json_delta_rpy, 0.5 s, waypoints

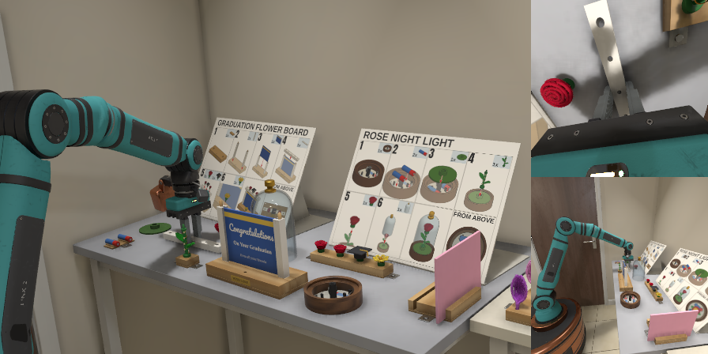R 766 303 17, 0 0 -100, -100 -5 0, 24. Camera -245 -1061 595, 67 70 -25, 71 -70 -9

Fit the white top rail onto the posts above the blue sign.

{"arm": {"position": {"x": -28.7, "y": -127.7, "z": 148.9}, "rotation": {"roll": 0.1, "pitch": -0.1, "yaw": -0.5}, "grip": 0.01}}
